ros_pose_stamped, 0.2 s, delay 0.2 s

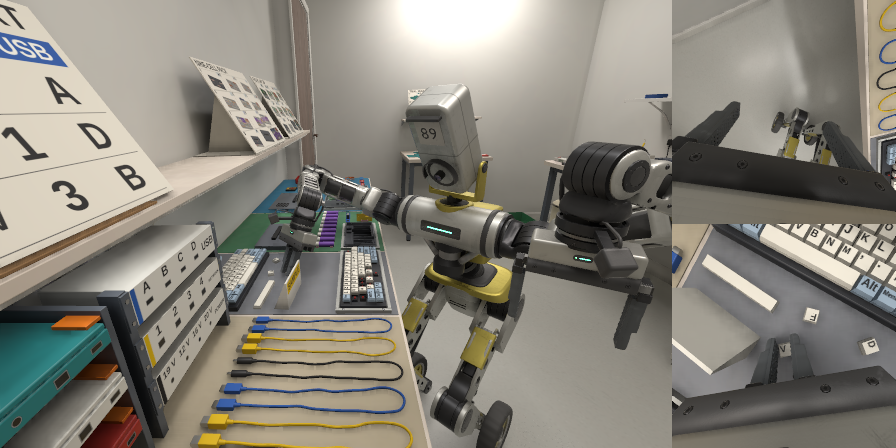R 438 -275 821, 43 -3 -90, -7 -100 0, 17. L 400 340 954, 0 0 -100, 19 -98 0, 110. Base. Camera 865 384 1239, -64 -68 -35, -72 69 -4
right_pose: {position: {x: 0.4378, y: -0.2755, z: 0.8206}, orientation: {x: 0.974, y: -0.032, z: 0.223, w: 0.008}}
right_gripper: {position: 0.0171}
left_pose: {position: {x: 0.3999, y: 0.3399, z: 0.9538}, orientation: {x: 0.995, y: 0.098, z: -0.001, w: 0.002}}
left_gripper: {position: 0.1100}
base: {forward: 0.0000, left: 0.0000, turn_left: 0.000}

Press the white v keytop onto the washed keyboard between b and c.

right_pose: {position: {x: 0.4294, y: -0.2702, z: 0.8429}, orientation: {x: 0.974, y: -0.049, z: 0.223, w: 0.011}}
right_gripper: {position: 0.0141}
left_pose: {position: {x: 0.4000, y: 0.3401, z: 0.9534}, orientation: {x: 0.995, y: 0.098, z: -0.002, w: 0.002}}
